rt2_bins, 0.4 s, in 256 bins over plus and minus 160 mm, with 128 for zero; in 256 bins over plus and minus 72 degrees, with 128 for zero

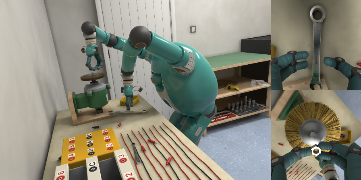R 528 14 1082, -1 -1 -100, -72 -70 1, 11, tips 0 -16 129, 12 13 130, -12 12 130. L 380 96 836, 7 -3 -100, 38 93 0, 30, tips 0 25 130, 12 -23 131, -12 -23 131. Base. Camera 614 1166 1282, -25 -92 -29, -95 29 -12

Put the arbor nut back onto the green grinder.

0 129 131 126 128 128 129 255 128 128 128 128 128 128 128 128 128 128 128 128 128 128 128 194 128 128 128 128 128 128 128 128 128 128 128 128
